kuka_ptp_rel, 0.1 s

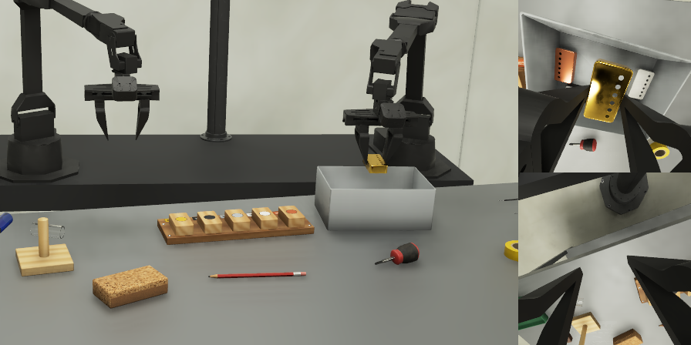R joints 34 0 99 1 81 32, 351 -268 1005, -2 0 -100, -4 100 0, 56. L joints 29 17 83 0 80 26, 441 255 976, -1 -1 -100, 6 100 -1, 37. Camera 2098 -296 1508, -93 17 -31, 17 99 5

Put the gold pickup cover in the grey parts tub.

R: GRIP(55.5)
L: PTP_REL {A1 0.00, A2 0.00, A3 0.77, A4 -0.17, A5 -1.12, A6 0.00}
L: GRIP(26.8)
